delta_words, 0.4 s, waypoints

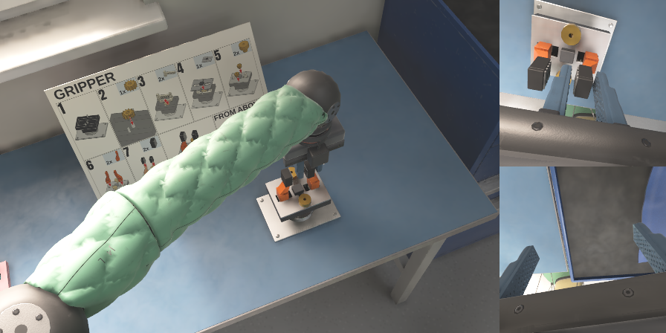R 413 605 813, 0 100 0, 88 0 48, 110. L 46 816 485, 0 100 0, 94 0 35, 27. Camera 969, -7 85 52, 100 8 0

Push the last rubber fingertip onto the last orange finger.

R right 0 L up 2 near 1
